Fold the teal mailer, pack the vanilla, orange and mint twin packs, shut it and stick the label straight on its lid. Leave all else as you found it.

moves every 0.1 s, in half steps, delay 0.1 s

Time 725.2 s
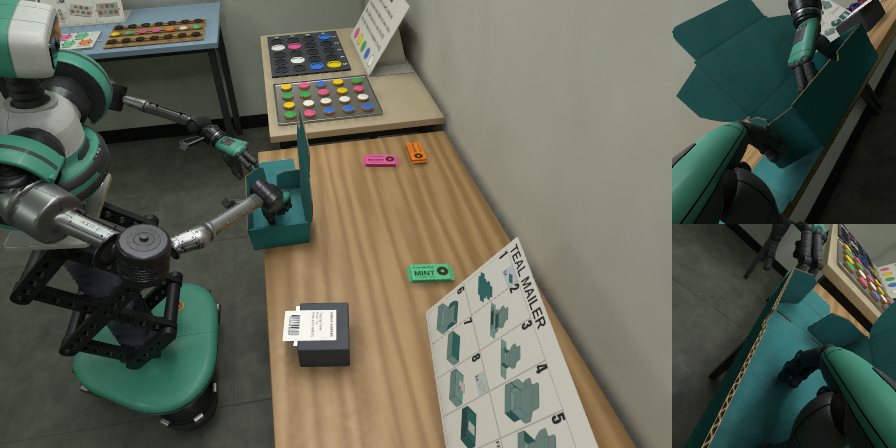C545 R448723478507600501491499600066t515506624i524586625m506589625r490541565l479540558e403657388 L420721530540589477424546546074t515498625i524409625m506409625r490459566l478461559e307676584

L540486479514528519500
L535486473516526520500m500498501
L531486468516526520500m500499501
L522490459515526517500i500498500
L513492451515526514500i500497500m500501500
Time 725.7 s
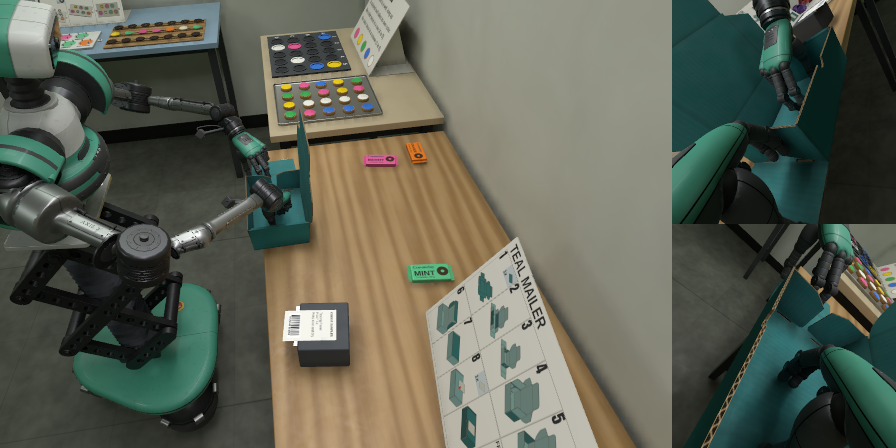C545 R448723478507600501491499600066t515506624i524586625m506589625r490541565l479540558e403657388 L429718524517597482434524571074t515498625i524410626m506407626r490459566l478461559e328679583

L501494451512526510500
L491496456510522507500
L483500465505516503500
L484502477502510501500
L501502506498498499500
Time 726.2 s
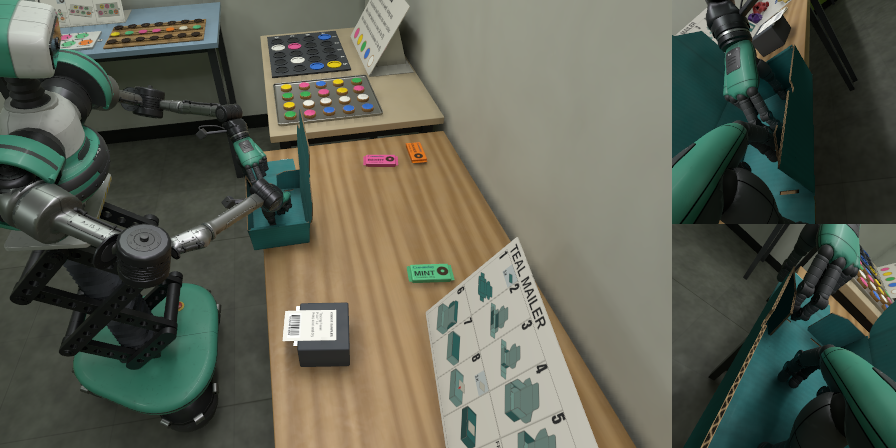C545 R448723478507600501491499600066t515506624i524586625m506589625r490541565l479540558e403657388 L427717513508599489447514584074t515498625i523408626m506408626r490459566l478461559e339682578

L521502533497486498500
L524502551493478496500
L510504557488474492500i501500500
L494508556484474487500
L485512552484476485500i500501500
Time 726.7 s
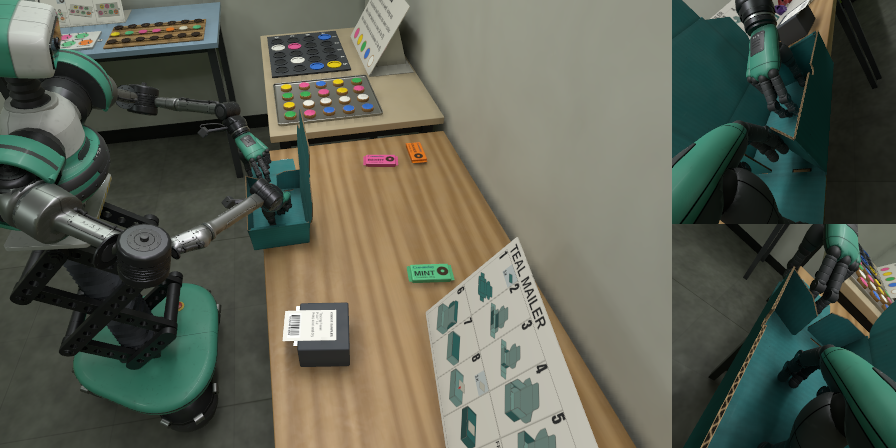C545 R448723478507600501491499600066t515506624i524587625m506589625r490541565l479540558e403657388 L430717522514598484436521574075t515498625i524407625m506408626r490459566l478461559e334680581

L479514543483478482500
L477516535484480480500
L475514531483480479500
L476514530483482482500
L485510519489488488500
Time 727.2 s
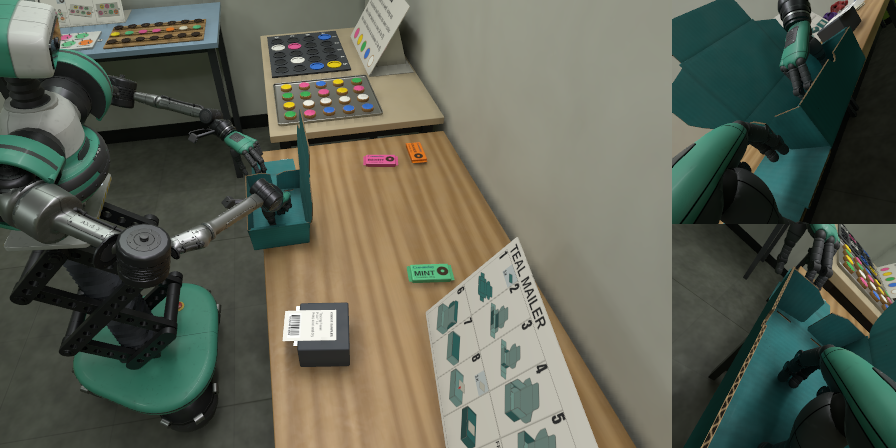C545 R448723478507600501491499600066t515506624i524586625m506589625r490541565l479540558e403657388 L424720532534590474429543555074t515498625i524408625m506408626r490459566l478461559e315675586

hold
L503502499
hold
L497504501498500499500
L481512500493494488500
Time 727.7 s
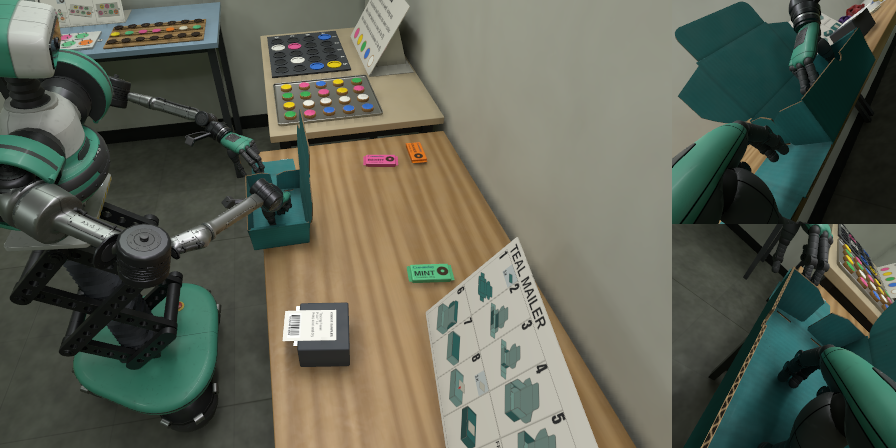C545 R448723478507600501491499600066t515506624i524587625m506589625r490541565l479540558e403657388 L423721534539588472429548551074t515498625i524408625m506408626r490459566l478461559e310675586

L462524496486488477500
L451532499483484472500
L447534504481482471500
L452536504484482470500
L460540500484480470500
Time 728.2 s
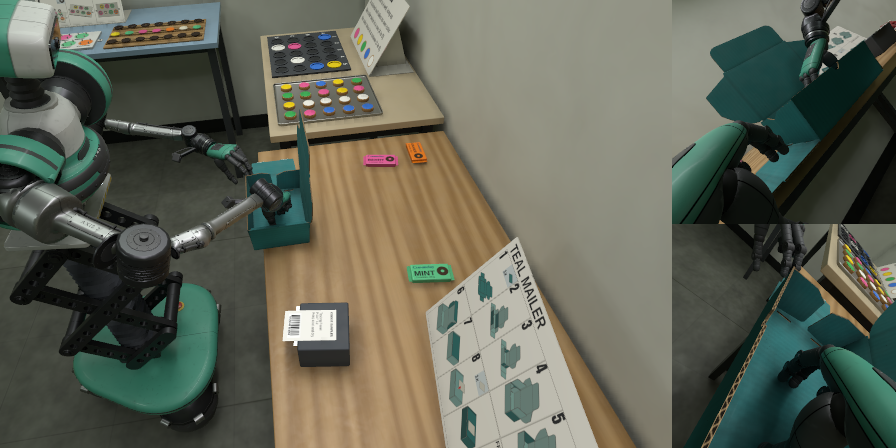C545 R448723478507600501491499600066t515506624i524586625m506589625r490541565l479540558e403657388 L413726534560574468436568536074t515498625i524408625m506408626r490459566l478461559e291689567

L474548495485482469500
L488556492485482469500e511544366
L504562491486482467500e535536399
L511564490488482471500e550532420
L525548495491486477500e557526446
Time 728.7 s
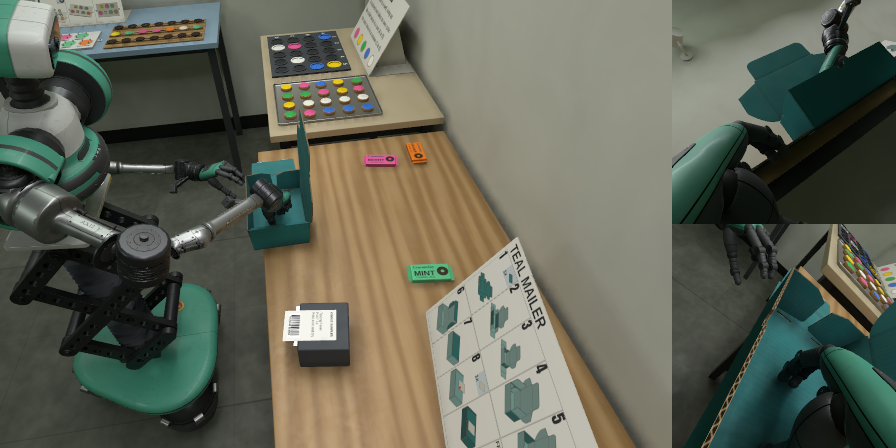C545 R448723478507600501491499600066t515506624i524587625m506589625r490541565l479540558e403657388 L409738533582549472454587516074t515498625i524408625m506408626r490459566l478461559e287702530

L537528498495492485500e554522473
L548510503497496493500e548516496
L552498505e538512508
L536474507
L516454505
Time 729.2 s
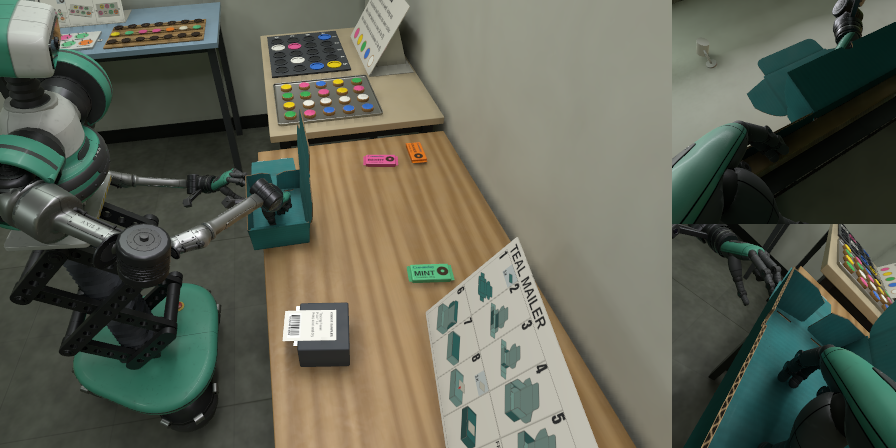C545 R448723478507600501491499600066t515506624i524587625m506589625r490541565l479540558e403657388 L420742533588540475461592510074t515498625i524408625m506409626r490459566l478461559e300708523

L505442503502504504500m500499499
L508438503503508507500
L509440501503518509500
L510442499504526512500m500497500
L512446500506532513500
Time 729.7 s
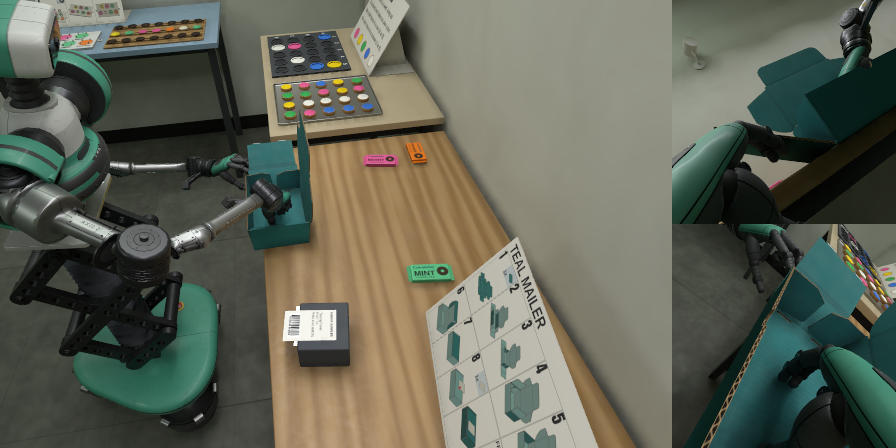C545 R448723478507600501491499600066t515506624i524587625m506589625r490541565l479540558e403657388 L421727533583545468458589516073t515498625i523410626m507409625r490459566l478461559e296706530

L516448501507534514500
L519450500508536513500i500497499
L520452499507536512500m500501500
L522454495507538512500
L525456490508538510500i501496500
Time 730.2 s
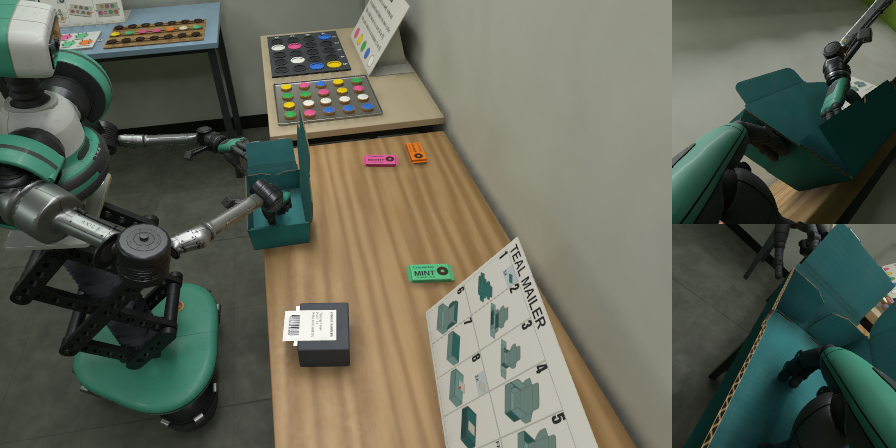C545 R448723478507600501491499600066t515506624i524586625m506589625r490541565l479540558e403657388 L423716532567555450456583533074t515498625i523410625m507408625r490459566l478461559e301700556

L528460487511536509500e569468567
L529462481511536509500e574468555
L529464478509536508500e581470541
L531466475509536508500i501498500
L531474470512536508500
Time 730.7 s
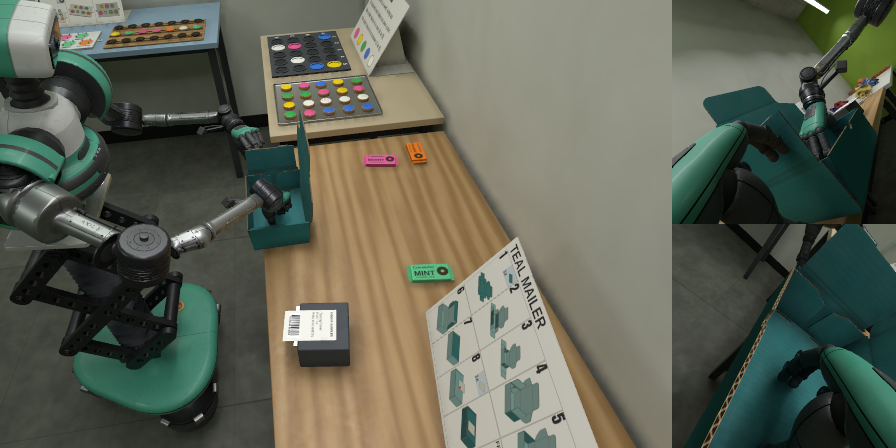C545 R448723478507600501491499600066t515506624i524586625m506589625r490541565l479540558e403657388 L429706528543565437464576554074t515498625i524408625m507408625r490459566l478461559e319692572

L535482465514534507500
L539490463517532507500
L541496460519532508500
L545508460523528508500
L547518461526524508500i499499500
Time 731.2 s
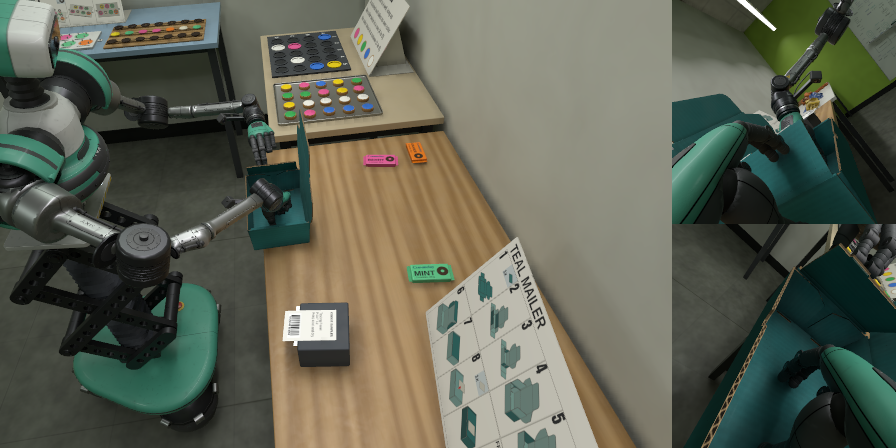C545 R448723478507600501491499600066t515506624i524586625m506589625r490541565l479540558e403657388 L437702518517576438481565574074t515498625i525408626m507408625r490459566l478461559e343687572

L543526471532518506500
L535528480532514506500i499501500
L523520491522506503500i500501500
L511510498509502501500i500501500m499499501
Li500501500
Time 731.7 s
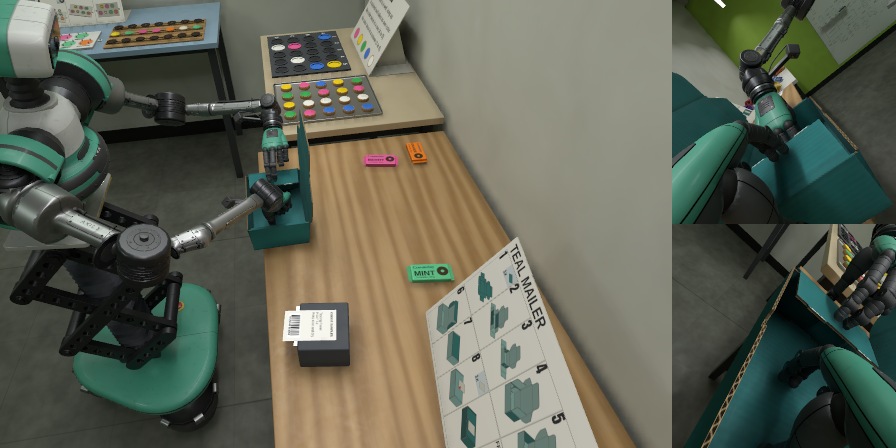C545 R448723478507600501491499600066t515506624i524587625m506589625r490541565l479540558e403657388 L445707513506589454489546588075t515498625i524407625m507408625r490459566l478461559e361681565

hold
L503502499t500499500i500502500m500503500
L499500497502500501500t500493500i500508500m500508500
L499498494504502501500t500490500i500512500m500512500
L497500493506502502500t500490500i500512500m500512500
L497500493506502502500t500491500i500512500m500512500
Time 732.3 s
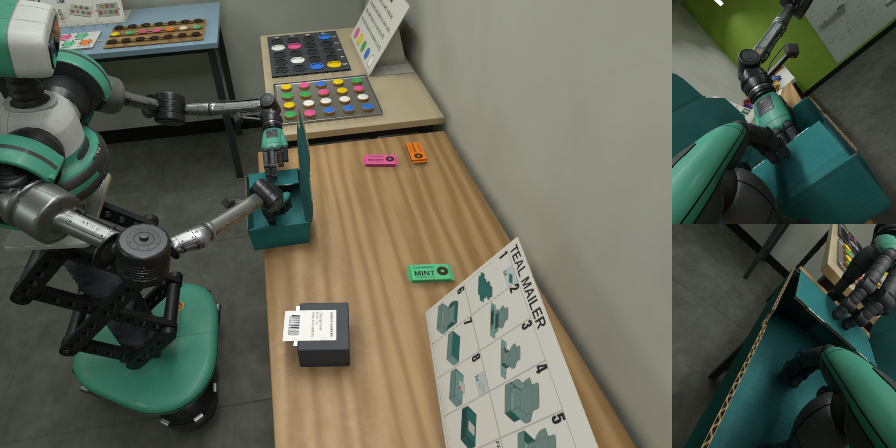C545 R448723478507600501491499600066t515506624i524587625m506589625r490541565l479540558e403657388 L444707512506589456489545589063t515492625i524416626m506413626r490459566l478461559e361681566

L499500494509500501500t500491500i500512500m500513500
L501502496512500500500t500504500i500511500m500513500
L503504495513500502500i500506499m500508499
L505506496517502504500i500504499m500507499
L505508496519502503500t501490499i499503499m500504498l500500499
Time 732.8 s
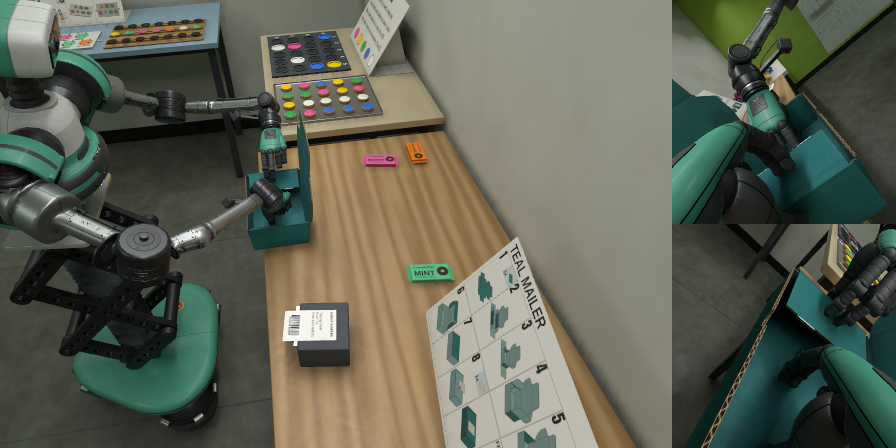C545 R448723478507600501491499600066t515506624i524586625m506589625r490541565l479540558e403657388 L443707511505592462490538592044t515488625i524431626m506428626r490459566l478461559e361679566

L505512496519500503500t501488499i499503500r500500498l501500498
L507510497519500503500t501487499i499504500m500504499r500500497
L506510499518500502500t500492499l500500498
L507512497519500500500i500505499
L506512499518498502500
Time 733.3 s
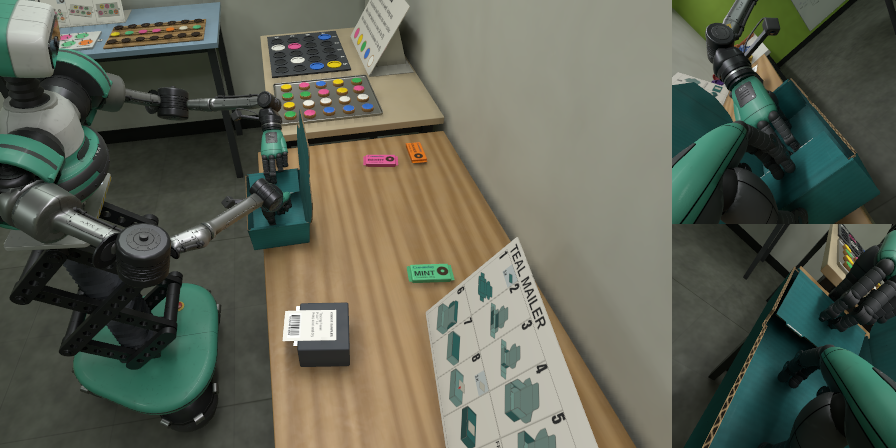C545 R448723478507600501491499600066t515506624i524586625m506589625r490541565l479540558e403657388 L444709511502598479490521597035t516484624i523434625m506433625r490459563l479461557e365676566

L506512499518500502500
L506514499516502501500
L506514499516502501500e512488500
L504514501515502503500
L503514502515504503500
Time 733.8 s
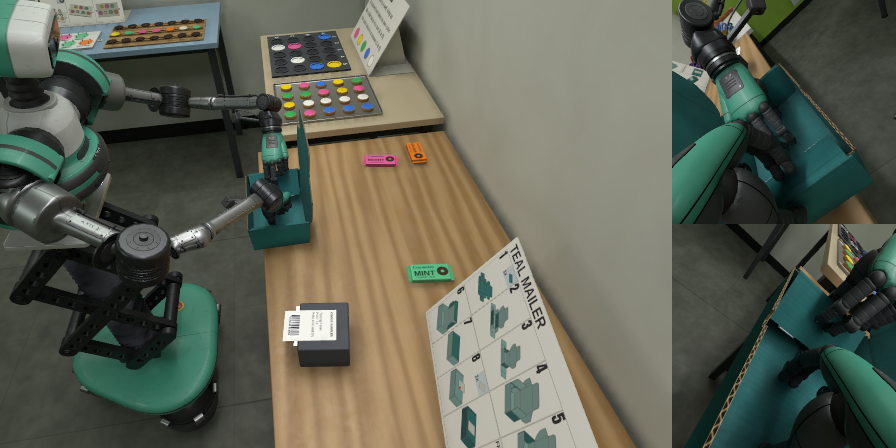C545 R448723478507600501491499600066t515506624i524586625m506589625r490541565l479540558e403657388 L444711511501600494490506599032t516483624i524436625m506435624r490459563l478461557e367674565

L503514502513504502500t499496500
L503514502513504502500t499494500i500504500m500503500
L502514501513504502500
L502514501513504502500i500504500m500503500
L502514501512504500500t500493499i499505499m500504499
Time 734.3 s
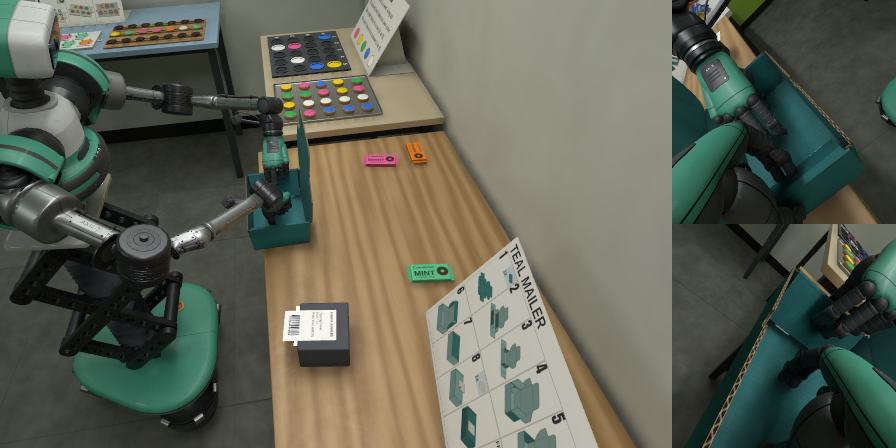C545 R448723478507600501491499600066t515506624i524587625m506589625r490541565l479540558e403657388 L444713512500600505492495600027t515480624i524438625m506437624r490459563l478461557e370672564

L502514504512504500500t500491498i499505499m500504499r500500499l501499499
L502512504511504502500t500490498m500504499
L502510504509502501500t500490498i500504499m500503499r500499498l500499498
L502510501509502501500t500491499m500503500r500500497l500500498
L501512503509500501500t500494500i500503500m500500501l500500498
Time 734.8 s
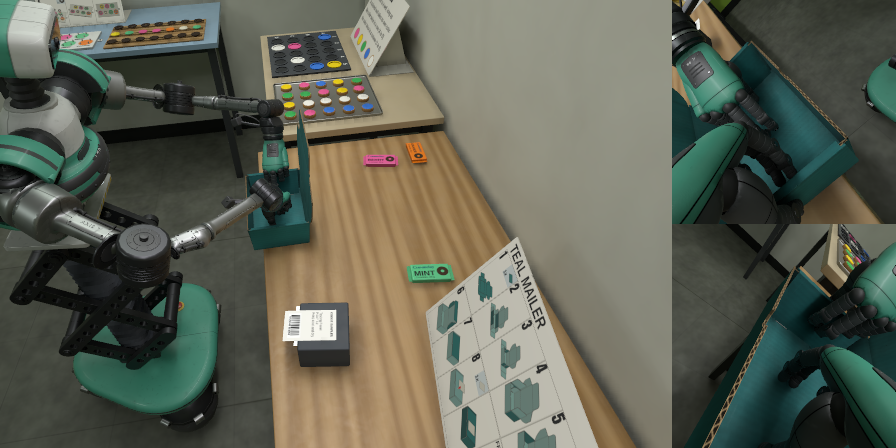C545 R448723478507600501491499600066t515506624i524587625m506589625r490541565l479540558e403657388 L444715513500599516496484599018t515476623i523443624m506443623r490459562l479460555e372671563

L502514504509500501500t500496500i500502500m500499501r499500497l500499498
L501514506509500501500t500498500m500498501r499499499
L501516506508500503500t500499500i500501500l501500500
Lt500499500m500498501r500500502l501501502
Lt500499500r500500503
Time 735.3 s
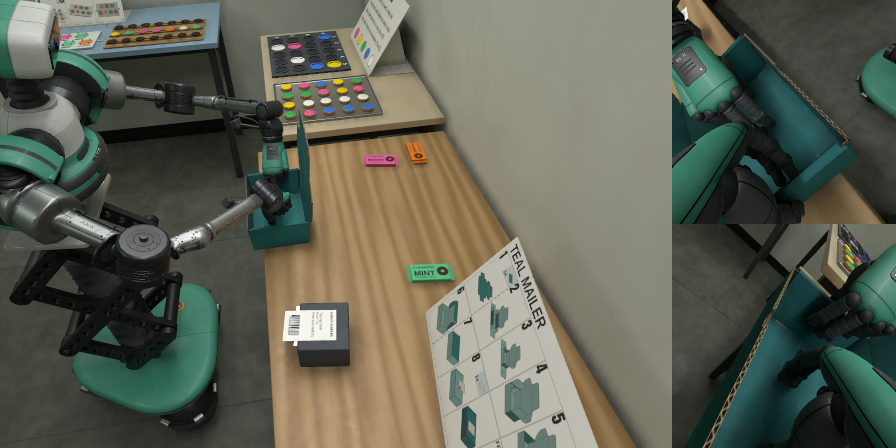C545 R448723478507600501492499600066t515507624i524587625m506589625r490541565l479540558e403657388 L444715512500597523495477597020t515477624i524442625m506442624r490459558l479459553e373670562

Lt500499500i499501500l500501503
Lm500499500r500500502
L502510508502502501500t500496499i499503499m500501499r500501502l500500502
L502514508504502501500t501488497i499507498m500505498
L502518508509500501500t500493498i500506498m500503499
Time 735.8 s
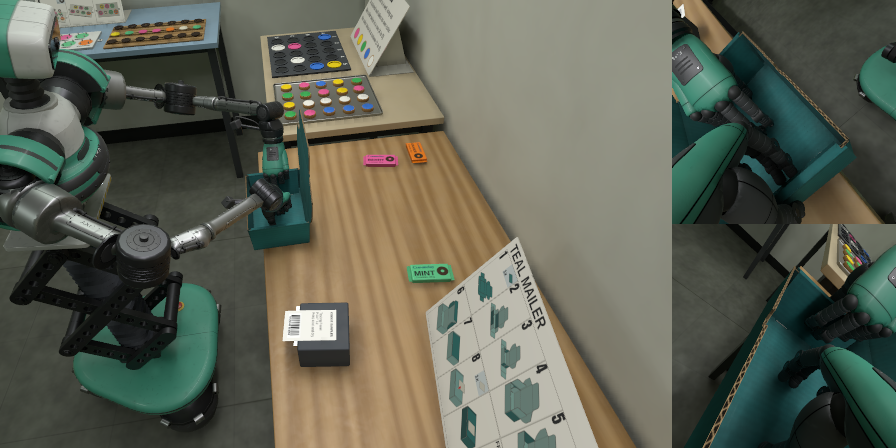C545 R448723478507600501491499600066t515507624i524587625m506589625r490541565l479540558e403657388 L444716513499597524496476597021t515477625i523441625m506440625r490459562l479460556e373670561

L501522510512500500500i499506498r500500499l500500499
L500524512512500500500t500491498i499506498
L500528514511500502500t500489498i499506499m500503499r500499499
L500530514512500503500t501487498
L499530516
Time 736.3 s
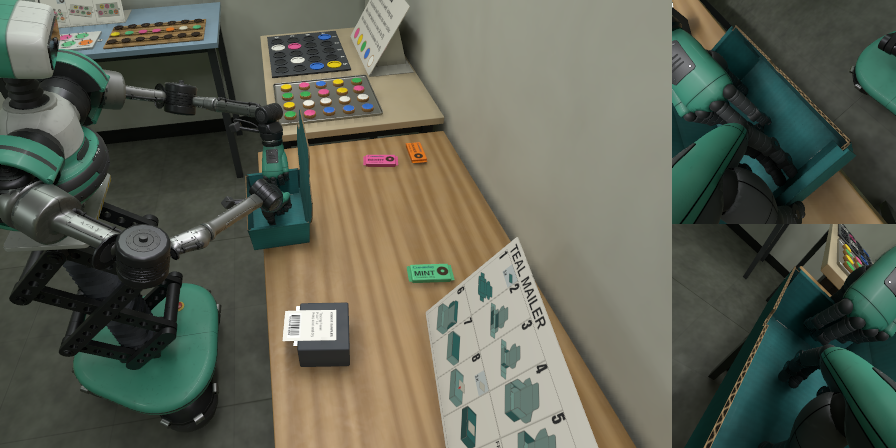C545 R448723478507600501492499600066t515507624i524588625m506589625r490541565l479540558e403657388 L444716512500596530496470595022t515478624i523441625m506441624r490459562l478460556e374669561

L499532516t501485497i499509497m499505498r500500499
L498532518t500483496m499506498l501500499
L498534518
Lt501482496i498511497m500507498
L498534518t501480496
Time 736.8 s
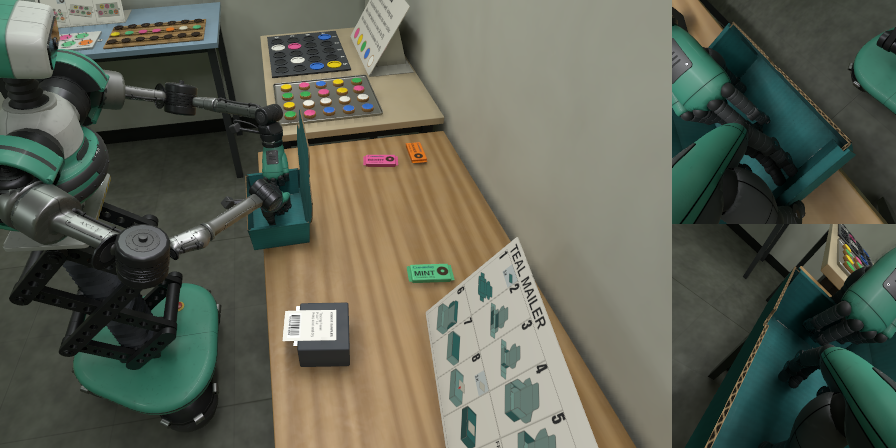C545 R448723478507600501492499600066t515507624i523588625m506589625r490541565l479540558e403657388 L444717512500595531495469595022t516477624i524440626m506441624r490459561l479460555e374669560

L499536521
Lt501478495i498512496m499508497r500499499l500499499
L499538521
L499540521t501476494i498513496m500509497r500499499
hold
Lt502474493i498514495m500510496r500500499l500500499
hold
Lt502472492i498515495m499511496r500500499
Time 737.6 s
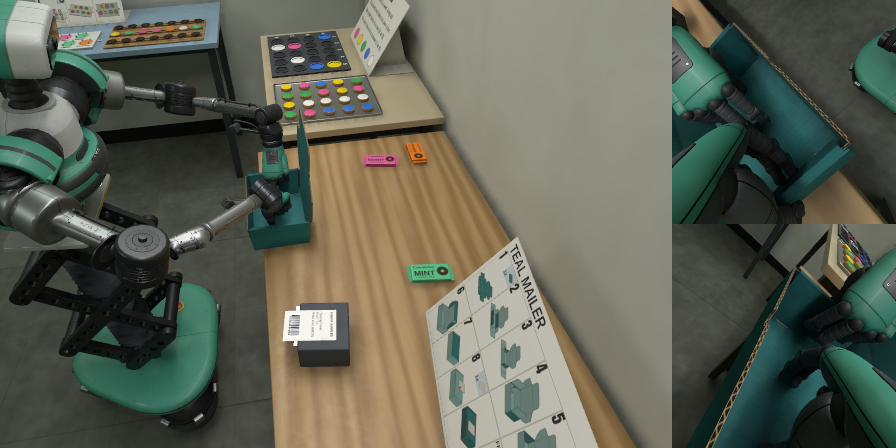C545 R448723478507600501492499600066t515507624i523588625m506589625r490541565l479540558e403657388 L444717512500595531495469595021t516477624i524440626m506441624r490458560l479459554e374670560

hold
Lt502472491i498514495m499509497r500500499
hold
Lt502474490i497512495m500508497r500499499l500500499
hold
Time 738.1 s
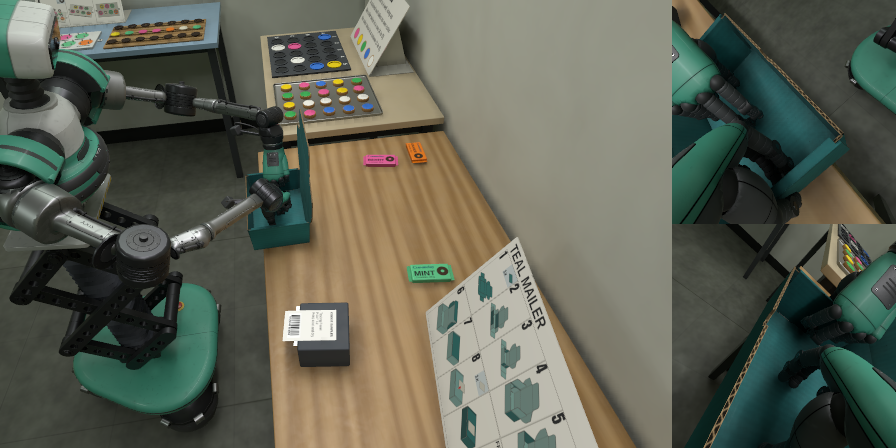C545 R448723478507600501492499600067t515506624i524587625m506589625r490541565l479540558e403657388 L444719514499594533496467594005t516469622i523448623m505449621r490458558l478459553e374670560

Lt502473489i497513495m499509496
Lt502471488m499510495r499500499
hold
Lt502469487i497514494l501499499
Lt502468486m498511494
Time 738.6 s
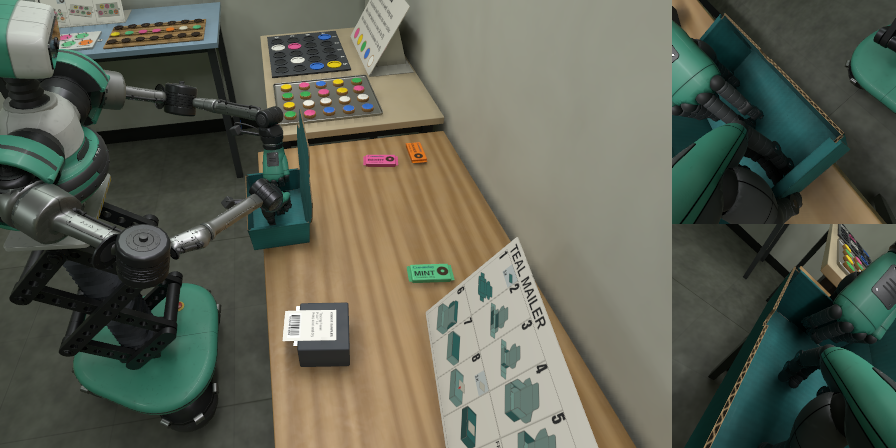C545 R448723478507600501492499600067t515506624i524587625m506589625r490541565l479540558e403657388 L444719514500594533496467594005t517469623i523449624m507449622r490458557l478459552e374670560

Lt502467485i496514493m497512493r500499499l500499499
Lt501467486
L499518509t500484495i498506497m498506497
L500514507t501500500i501500500m502500500r500501501l501500500
L500512507t501501500i501499500m503498500
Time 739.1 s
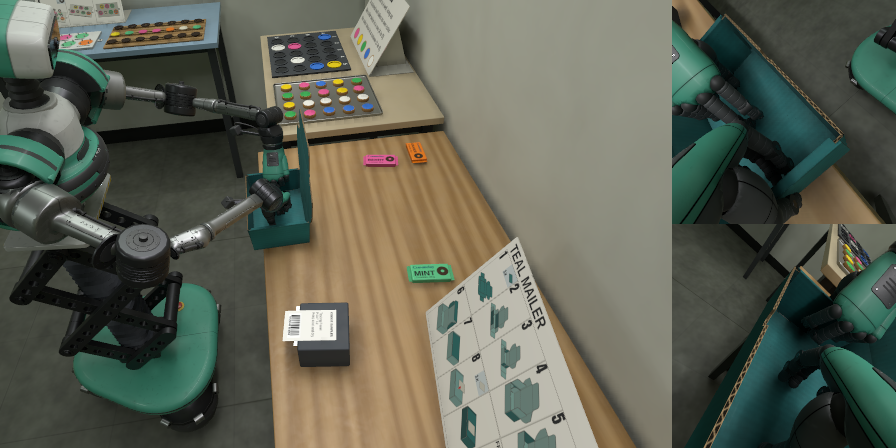C545 R448723478507600501492499600067t515506624i524587625m506589625r490541565l479540558e403657388 L444719514500595532496468595006t517470623i524448623m506449622r490457556l478458551e374670560

L500508507t501502500i501498500m502498500
L500504507t500501500i500498500m502497500
L499500504t500503500i500498500m501496500
L499486504t499508501i502486501m502485502r500501503l500502503
L501466503497500501500t499512501i501480501m500481503r500501504l500501503
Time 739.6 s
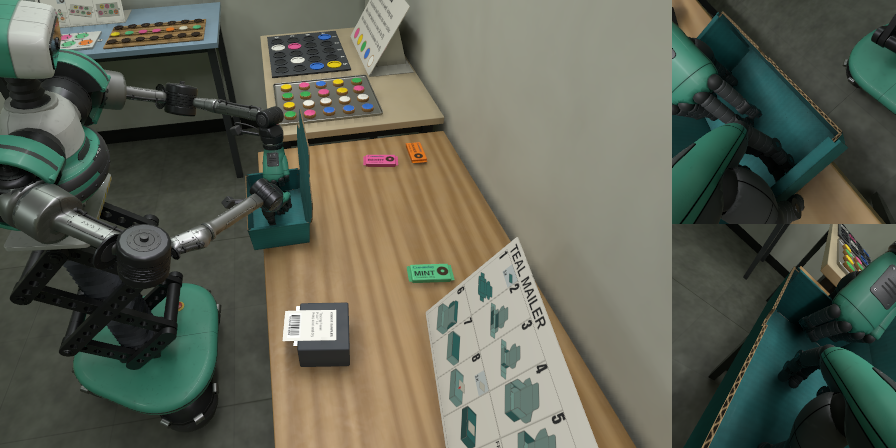C545 R448723478507600501491499600067t515506624i524587625m506589625r490541565l479540558e403657388 L444719515499594534496466594014t517473623i525443624m509444622r490458557l478458552e374670560

L502452504490500501500t498508501i498479500l500501503
L503454507481498500500t499503500i498491500m497493501r500500502l501502503
L504460512475496498500t499499500i498500500r500500502l501502503
L505470515468494498500m498499500r500500502l501501503
L503474517463492498500r500500502
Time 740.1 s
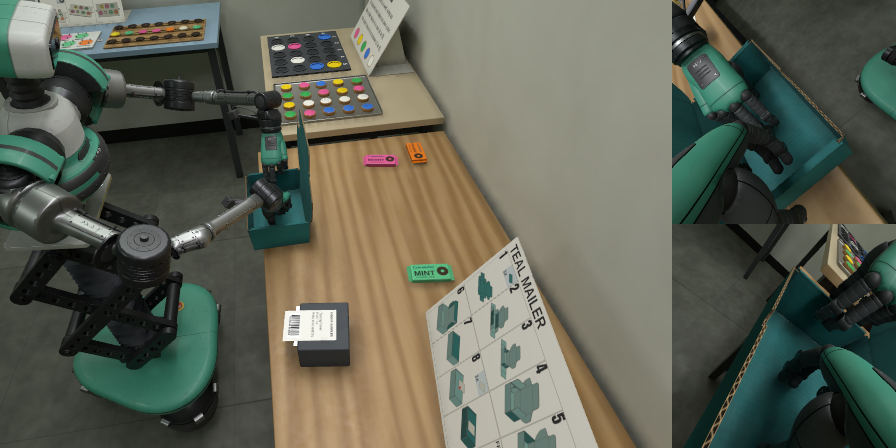C545 R448723478507600501491499600067t515506624i524587625m506589625r490541565l479540558e403657388 L444708516500598520494480598041t515482624i524424625m507426625r490459562l479461557e372668564

L505476518461492498500r500500502
L505480518459492497500r500500502l500500501
L503486521461492498500l500500501
L498496525462494496500r500501501e465516520
L495508533462494496500r500501501
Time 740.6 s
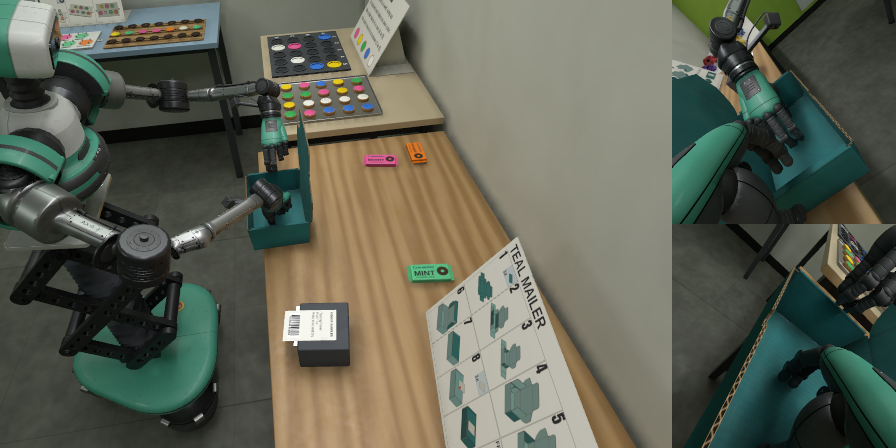C545 R448723478507600501491499600067t515506624i524587625m506589625r490541565l479540558e403657388 L444703518502599489488511599040t515481624i523426625m507426625r490459565l479461559e365672569

L497512527471494497500
L500510514485496497500
hold
hold
hold
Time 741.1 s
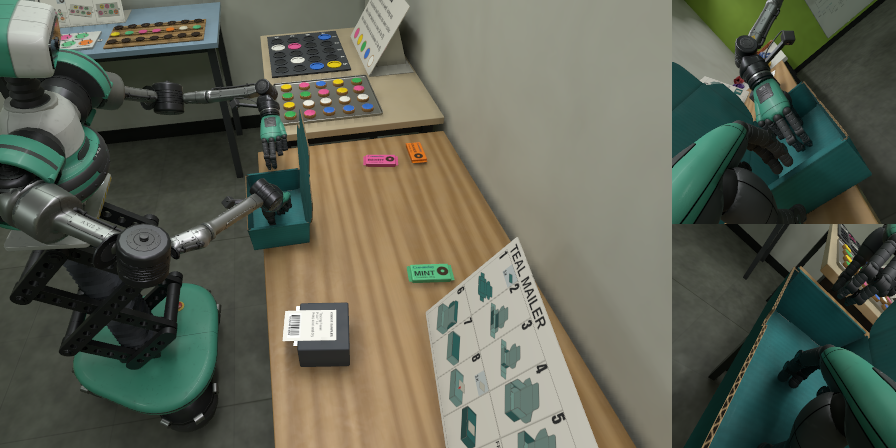C545 R448723478507600501491499600067t515506624i524587625m506589625r490541565l479540558e403657388 L443703523506595469485531594040t515481624i523426625m507426625r490460566l479461559e359675572

L503514499
L503526499
L502530501
L503524502
L503530502m499500501
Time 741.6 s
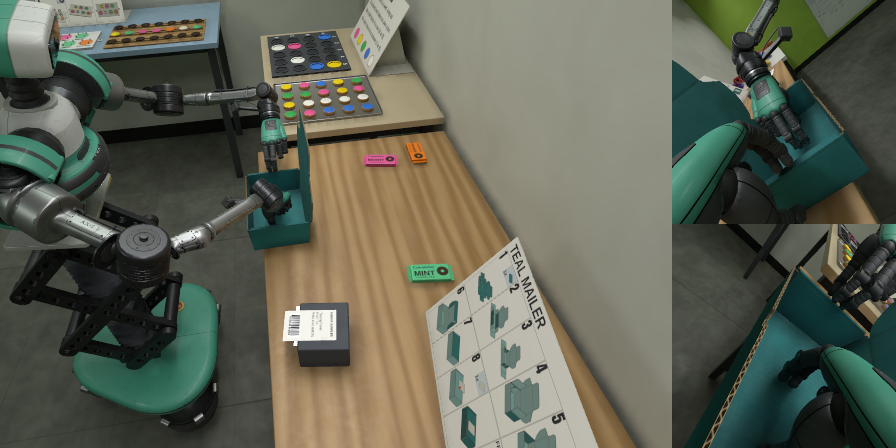C545 R448723478507600501492499600067t515506624i524587625m506589625r490541565l479540558e403657388 L443706523506595469485532594041t515481624i523426625m507425624r490460566l479461559e359676571

L502536501502500504500m499501502
hold
L503532502m499502503
Li500501501
Lm499503504
R502518497 L503528502t500504500i501496500m499498504
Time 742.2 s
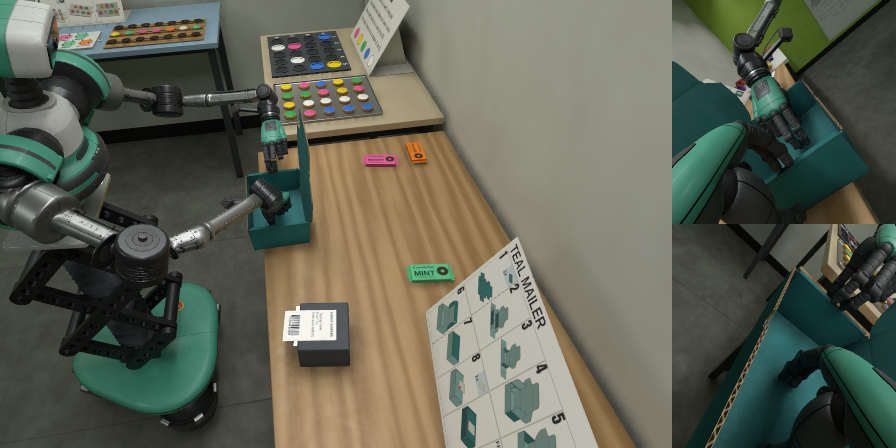C545 R448723478507600501492499600067t515506624i523587625m506589625r490541565l479540558e403657388 L443707522507594467486534593041t515481624i523425626m507424623r490460566l479461559e359677571

R502506497 L503510502t500505500i501495500m499497504
R505494496 L501490503i501495500m499496504
R524488496496496507500t500499500i501501500m500501500r500499501l500500501 L498476506505490508500i500498500m499496503
R541486496498494511500i500501500 L491466513503480509500m500498500
R537496498501494510500t500499500 L485472523501472513500m501500498
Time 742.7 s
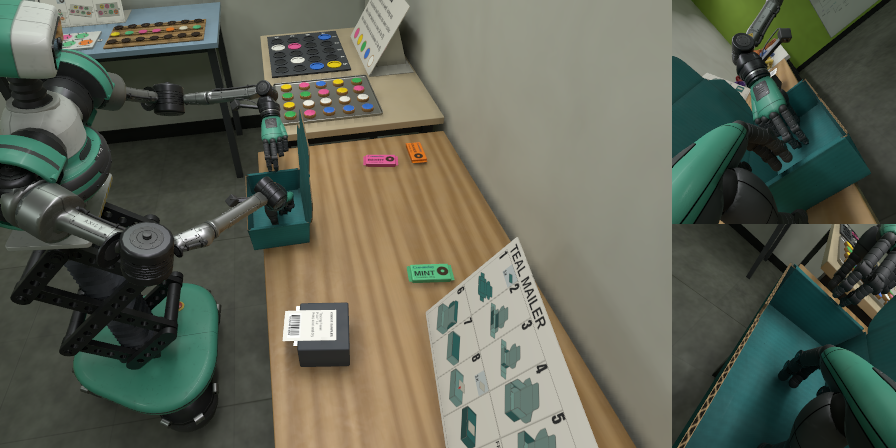C545 R452722477504600499490501599069t515505624i524589625m506589625r490540565l479540559e404656389 L443704524505595469480531593050t515486624i524420626m505420628r490460566l479461559e358676572

R524512499498496506500l500499501 L481478528499468516500
R513524499 L483482530499464516500
R506528499497498501500 L483484530499464516500m500500499
L483484530497464515500e459480533
R501522496496500499500m499501501 L487486527497468515500
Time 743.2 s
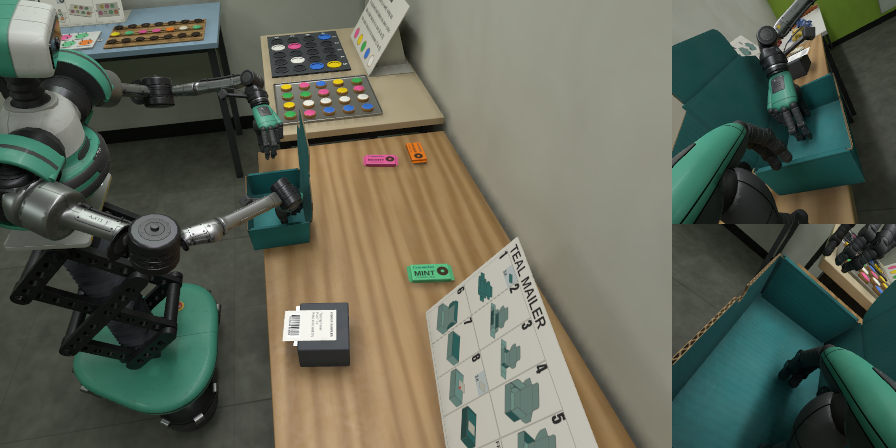C545 R456723478500600500487500599069t515505624i524589625m507589624r490540566l479539560e405658396 L438698531501595469450527582050t515486624i524420626m506421625r490460566l479461559e349674580

L493492517498480511500
Rt500499500 L500498507499492504500
hold
hold
Rm499502502 L514498504495488508500
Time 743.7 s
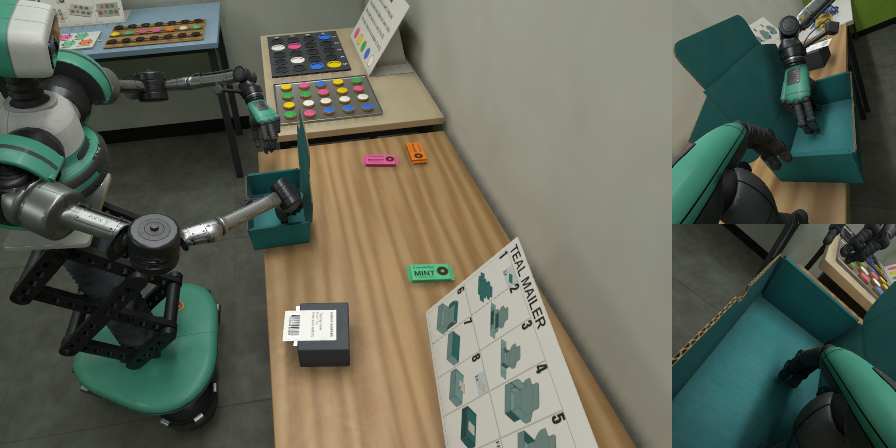C545 R456723478500600500487500599069t515505624i524589625m507588624r490540566l479539560e405658396 L436696534499595468439525575050t515486624i524420626m506420625r490460566l479461559e344671584

L525494509487476516500
Rt499499500 L531492511485470519500
Rm499503502 L532492509485470519500
L532494509485468519500
Rm498504502 L531494511485468519500
